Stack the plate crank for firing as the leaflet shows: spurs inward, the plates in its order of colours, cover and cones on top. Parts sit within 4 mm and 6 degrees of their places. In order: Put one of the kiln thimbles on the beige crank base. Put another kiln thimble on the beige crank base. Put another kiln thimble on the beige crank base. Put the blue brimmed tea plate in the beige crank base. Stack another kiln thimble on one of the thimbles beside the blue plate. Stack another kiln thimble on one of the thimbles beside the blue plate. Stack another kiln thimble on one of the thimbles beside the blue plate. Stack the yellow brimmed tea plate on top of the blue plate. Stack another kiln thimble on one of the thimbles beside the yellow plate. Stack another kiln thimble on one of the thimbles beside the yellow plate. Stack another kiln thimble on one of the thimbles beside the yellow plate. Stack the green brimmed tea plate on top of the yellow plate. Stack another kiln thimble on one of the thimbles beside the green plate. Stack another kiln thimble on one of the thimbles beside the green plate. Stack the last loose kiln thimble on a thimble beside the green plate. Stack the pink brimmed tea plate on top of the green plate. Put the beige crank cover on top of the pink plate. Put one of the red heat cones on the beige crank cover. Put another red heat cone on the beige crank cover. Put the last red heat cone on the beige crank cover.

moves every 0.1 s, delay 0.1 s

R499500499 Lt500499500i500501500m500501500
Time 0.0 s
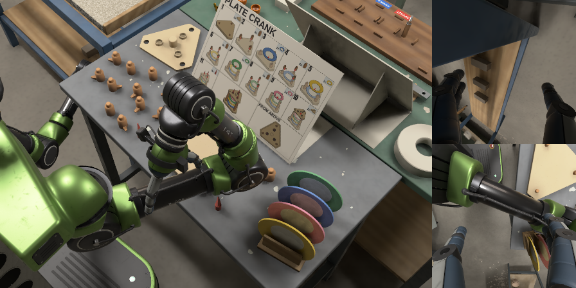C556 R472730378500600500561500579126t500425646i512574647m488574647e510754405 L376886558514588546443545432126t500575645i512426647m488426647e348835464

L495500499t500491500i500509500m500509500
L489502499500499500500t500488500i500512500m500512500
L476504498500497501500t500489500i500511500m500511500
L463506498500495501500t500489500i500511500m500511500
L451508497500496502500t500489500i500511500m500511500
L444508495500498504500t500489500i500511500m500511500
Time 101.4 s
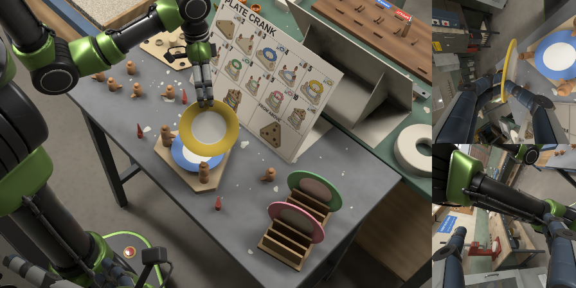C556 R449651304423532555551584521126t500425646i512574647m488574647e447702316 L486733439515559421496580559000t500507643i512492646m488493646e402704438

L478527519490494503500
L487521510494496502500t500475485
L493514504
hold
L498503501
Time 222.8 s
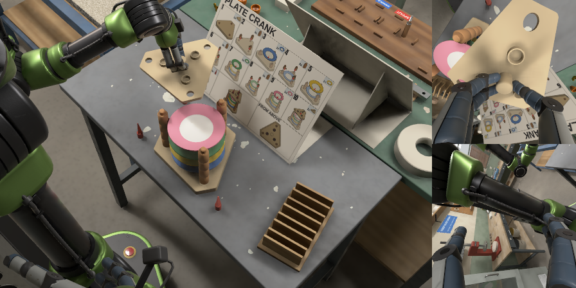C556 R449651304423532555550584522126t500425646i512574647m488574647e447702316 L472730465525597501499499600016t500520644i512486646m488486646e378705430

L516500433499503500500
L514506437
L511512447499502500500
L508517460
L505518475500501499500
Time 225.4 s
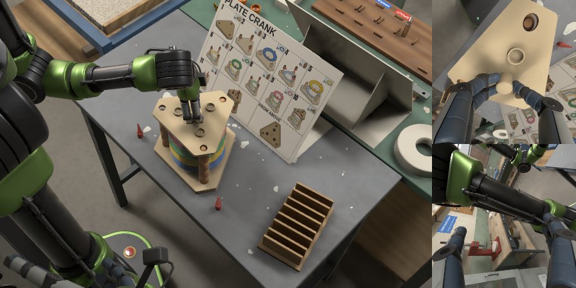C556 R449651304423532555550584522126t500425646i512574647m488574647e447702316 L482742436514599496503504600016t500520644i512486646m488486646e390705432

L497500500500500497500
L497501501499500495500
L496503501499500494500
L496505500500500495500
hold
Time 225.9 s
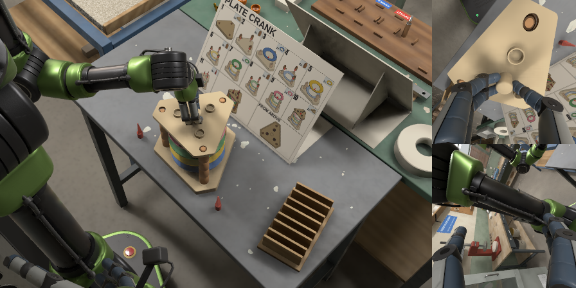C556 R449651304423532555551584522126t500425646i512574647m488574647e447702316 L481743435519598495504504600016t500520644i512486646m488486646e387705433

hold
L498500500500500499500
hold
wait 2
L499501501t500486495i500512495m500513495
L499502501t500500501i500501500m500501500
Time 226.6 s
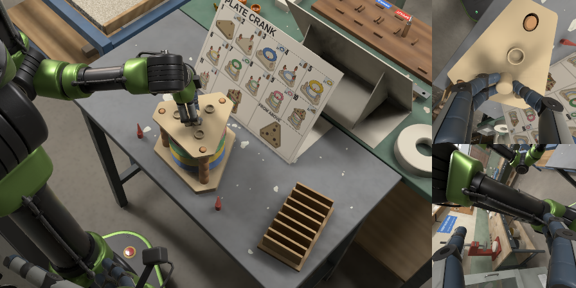C556 R449651304423532555551584522126t500425646i512574647m488574647e447702316 L481744435521598496504504600017t500520644i512486646m488486646e385705433

Lt500501500i500499500m500499500
L498501501t500502500i500497500m500497500
L499496501t500503500i500496500m500497500
L499489501t500506500i500491500m500490500
L499477500t500507501i500491500m500490500
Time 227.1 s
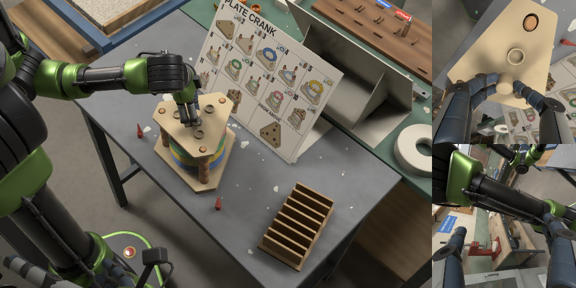C556 R449651304423532555551584522126t500425646i512574647m488574647e447702316 L481744435521598496504504600024t500524644i512482646m488482646e385705433

L500469499500500500500t500503501m500493500
L502469496500501501500t500499501
L507476492500501502500t500498500
L515491484501501503500t500499500
L523505474501502504500
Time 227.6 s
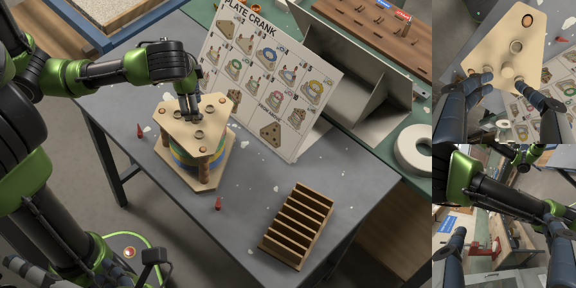C556 R449651304423532555551584522126t500425646i512574647m488574647e447702316 L483734434520598496505504600036t500527645i512474646m488474646e389705433

L531516463502502505500
L535521453502503505500
L537522447501503505500
L536523444501503505500
L531526445501503505500
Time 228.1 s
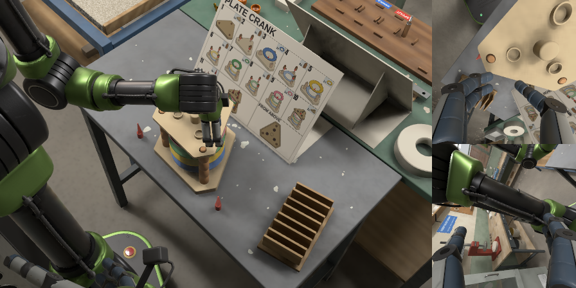C556 R449651304423532555551584522126t500425646i512574647m488574647e447702316 L496741418512599498508501600036t500527645i512474646m488474646e405704428

L524531448501503505500
L511538457501503505500
L499545466501502505500
L485550476501502505500
L478551484501502504500
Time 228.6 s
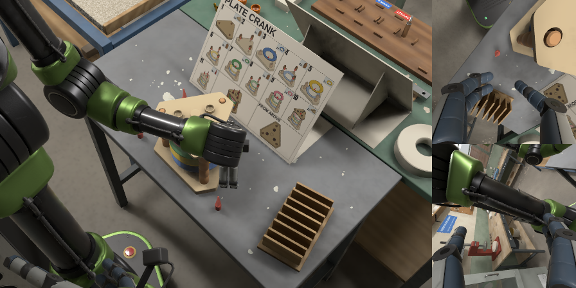C556 R449651304423532555551584522126t500425646i512574647m488574647e447702316 L504756399504600500511500599036t500527645i512474646m488474646e420699419

L476544491500502504500
L480533495
L487520498500501501500
hold
hold
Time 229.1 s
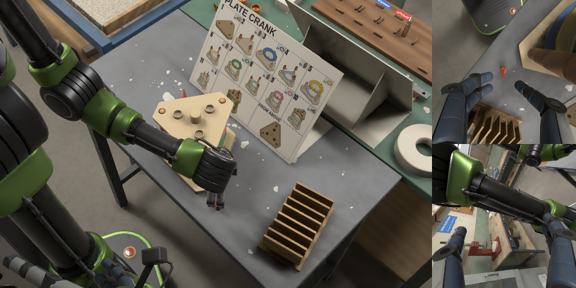C556 R449651304423532555551584522126t500425646i512574647m488574647e447702316 L496771396500600500514500599036t500527645i512474646m488474646e419699417

hold
hold
L499504501t500496500i500503500m500504500
L500511501i500504500
L501520501t500496500m500504500
L501526501t500499500i500499500m500501500
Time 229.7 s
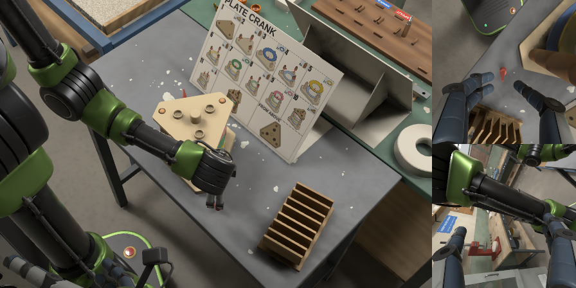C556 R449651304423532555551584522126t500425646i512574647m488574647e447702316 L496772396500600500514500599031t500524645i512476646m488477646e419699417

L500530501499500500500t500494498i500503499m500504499
L499531501t500499500i500502500m500501500
L498526501t500496499i500503500m500503499
L498520500t500492498i500506499m500507499
L498512500t500500501i500499500m500500501
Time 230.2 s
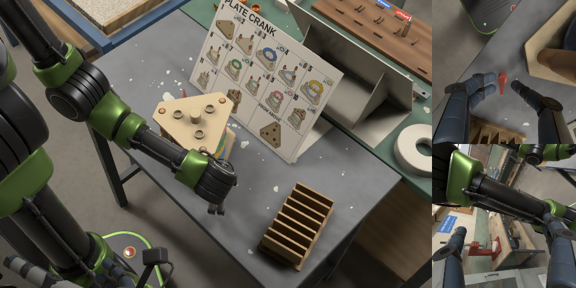C556 R449651304423532555551584522126t500425646i512574647m488574647e447702316 L497784396500600500514500599024t500520645i512479646m488480646e423697415

L499506500t500504502i500499501m500497501
Lt500506502m500496501
hold
hold
Lt500495500i500504500m500504500
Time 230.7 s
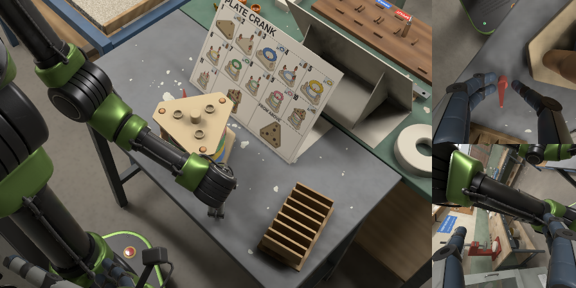C556 R449651304423532555551584522126t500425646i512574647m488574647e447702316 L497787396500600500514500599025t500521646i512479647m488480647e424696414

Li500505500m500505500
Lt500495500i500505500m500505500
Lt500495500i500505500m500505500
Lt500495500i500505500m500505500
Lt500495500i500505500m500505500
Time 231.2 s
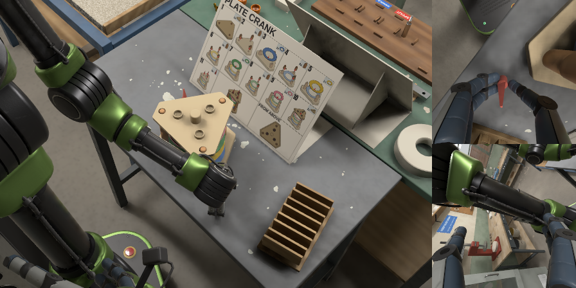C556 R449651304423532555551584522126t500425646i512574647m488574647e447702316 L497787396500600500514500599012t500515646i512485647m488486647e424696414

Lt500499500i500501500m500505500
Lm500505500
Lt500496498i500503499m500502499
Lt500492497i500506498m500503498
Lt500492497
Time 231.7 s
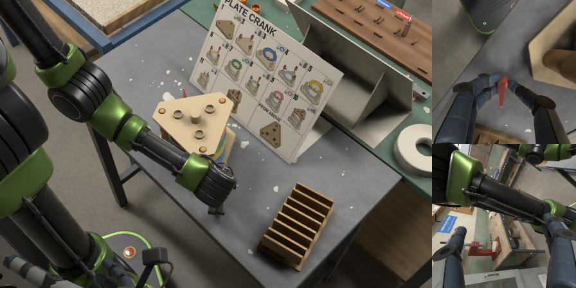C556 R449651304423532555551584522126t500425646i512574647m488574647e447702316 L497787396500600500514500599008t500513646i512486647m488489647e424696414

Li500506498m500504498
hold
L499498501
L499494501
L500484500500501500500
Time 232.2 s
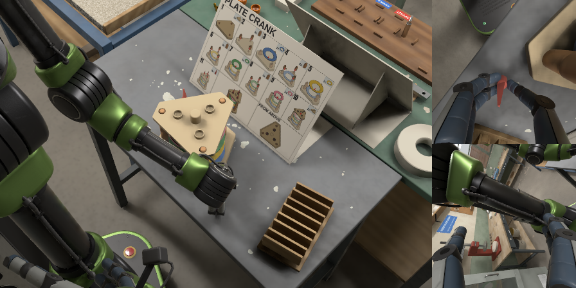C556 R449651304423532555551584522126t500425646i512574647m488574647e447702316 L497787396500600500514500599007t500512645i512487647m488489646e424697414

L501471500500503500500i500507497m500505498
L504455499500507500500
L506442498500510500500t500493497
L509433499500512500500t500492497
L508429501500513500500t500491497i500508498m500506498
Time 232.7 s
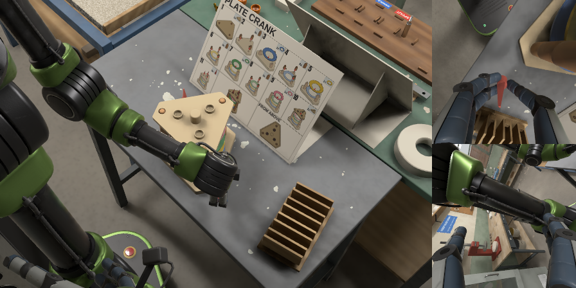C556 R449651304423532555551584522126t500425646i512574647m488574647e447702316 L499772395500600499521501598007t500512645i512487647m488489646e420698416

L504431508501513500500
L497434517501512500500t500492497i500508497
L486443529501511500500
L476450540500511500500
L469458549500511500500
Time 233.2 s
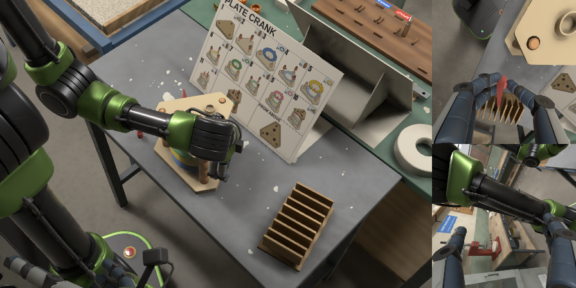C556 R449651304423532555550584522126t500425646i512574647m488574647e447702316 L498746400500600500538500593006t500511645i512487647m488489646e415701420

L466465554500511500500
L469474552501510500500
L474484547501508500500
L482497535501506501500
L488509524501504501500
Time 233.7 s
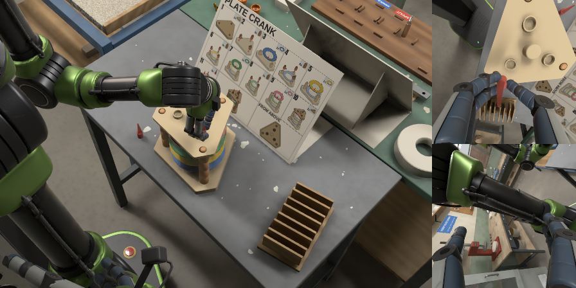C556 R449651304423532555551584522126t500425646i512574647m488574647e447702316 L486734420500600500550500587006t500511645i512487647m488489646e400705429

L493515513500503500500
L496515507
L497510503
L498506502
hold
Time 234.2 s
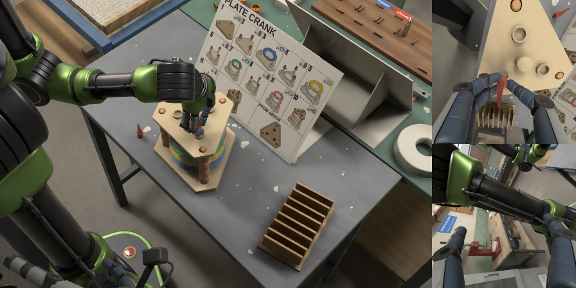C556 R449651304423532555551584522126t500425646i512574647m488574647e447702316 L484739424500600500553500585006t500511645i512487647m488489646e394705431

hold
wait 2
L499501501499500500500
L499503502498500500500
L499507502497500500500
L499509502
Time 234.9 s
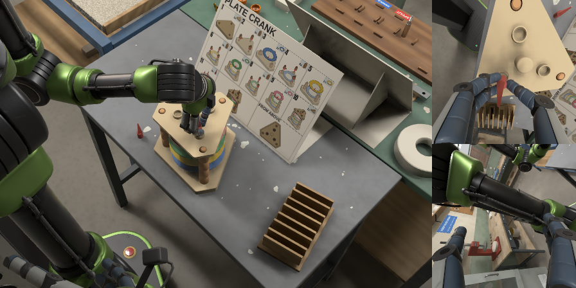C556 R449651304423532555551584522126t500425646i512574647m488574647e447702316 L484740425500600499553501585006t500511645i512487647m488489646e394705431

L498509502498500500500
L498507501
hold
hold
L499501501
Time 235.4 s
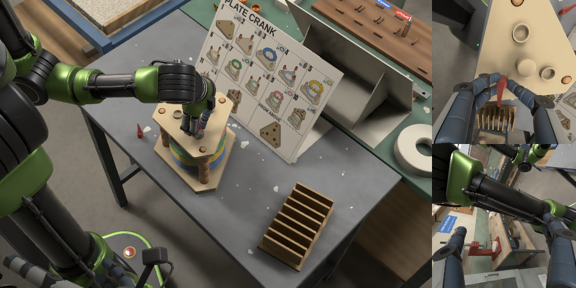C556 R449651304423532555551584522126t500425646i512574647m488574647e447702316 L484743425500600497553503585006t500511645i512487647m488489646e393705432

hold
hold
hold
L498500501t500496499i500504499m500503499
L498501501t500501500i500501500m500501500
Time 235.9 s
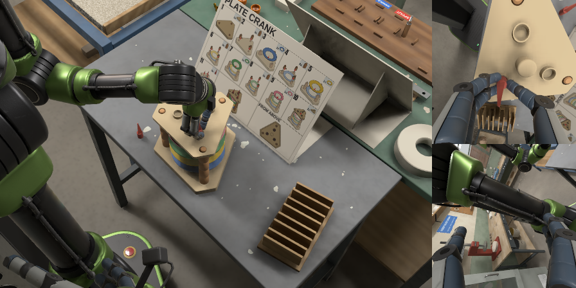C556 R449651304423532555551584522126t500425646i512574647m488574647e447702316 L484744425500600497553503585006t500511645i512487647m488489646e393705432

Lt500501500i500498500m500498500
L498500501t500502500i500497500m500497500
L498495501t500503500i500495500m500495500
L498488500t500508499i500491500m500491500
L499477500t500508500
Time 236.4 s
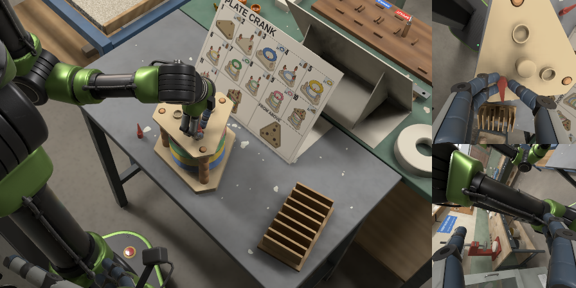C556 R449651304423532555551584522126t500425646i512574647m488574647e447702316 L484743425500600497553503585014t500515646i512483647m488485647e393705432

L500467500i500497500
L499461501t500502500m500498500
L498459502
L494464507
L490470513500501500500
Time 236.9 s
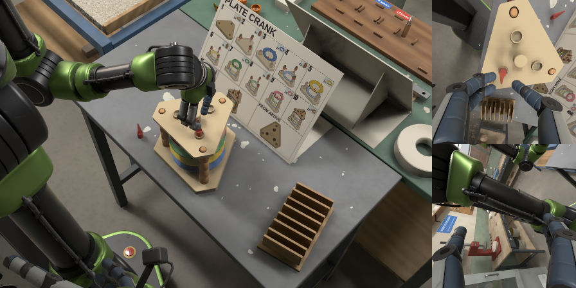C556 R449651304423532555551584522126t500425646i512574647m488574647e447702316 L484730425500600497553503585026t500522645i512479647m488479647e396705431

L482482524
L473492533501502500500
L462502539501502500500
L454508540501503500500
L449513535
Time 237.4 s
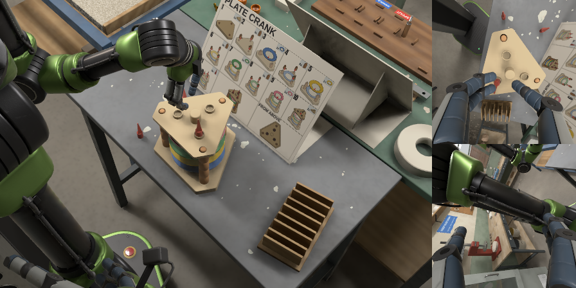C556 R449651304423532555550584522126t500425646i512574647m488574647e447702316 L475725436500600497555503584026t500522645i512479647m488479647e390705432

L447517528501502500500
L450526521502502500500
L454536516502503500500
L459547514
L464555513501502500500
